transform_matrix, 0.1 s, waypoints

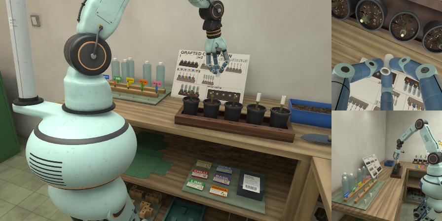R 439 -331 246, 21 -17 -96, 20 97 -13, 11, tips 0 -14 146, 12 6 146, -11 7 146. Base. Camera -594 -481 474, 86 33 -39, 36 -93 2
matrix: -0.957 0.198 0.213 0.439 0.164 0.972 -0.168 -0.331 -0.241 -0.126 -0.962 0.246; gripper: 0.011; thumb: 0.000 -0.014 0.146; index: 0.012 0.006 0.146; middle: -0.011 0.007 0.146
base: 0.000 0.000 0.000

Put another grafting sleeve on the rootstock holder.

matrix: -0.958 0.190 0.216 0.434 0.155 0.973 -0.171 -0.398 -0.243 -0.130 -0.961 0.228; gripper: 0.000; thumb: 0.000 -0.008 0.143; index: 0.004 0.001 0.142; middle: -0.005 0.002 0.143
